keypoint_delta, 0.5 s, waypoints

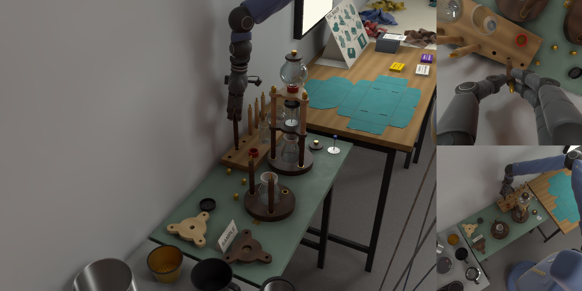R 13 796 1377, -11 99 -1, -19 -3 -98, 7, tips 0 -16 176, 15 12 178, -15 14 178. Base. Camera 946, -4 56 83, 100 7 0

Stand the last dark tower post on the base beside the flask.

R511440417500501492503501505t500506497i500495498m500496499 B500500500
